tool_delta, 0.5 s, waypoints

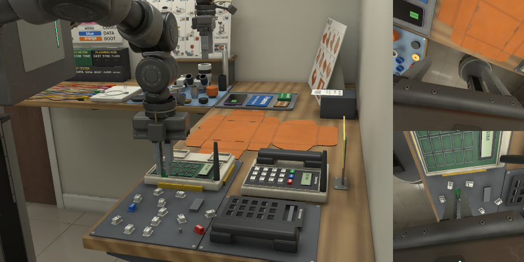R -86 370 872, 0 100 0, 98 0 -19, 9. L 27 211 1456, 0 100 0, -15 0 -99, 110. Base. Camera 1240, -1 31 95, 100 5 0

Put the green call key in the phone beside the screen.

R606539507499500511497 L500501500 B500500500
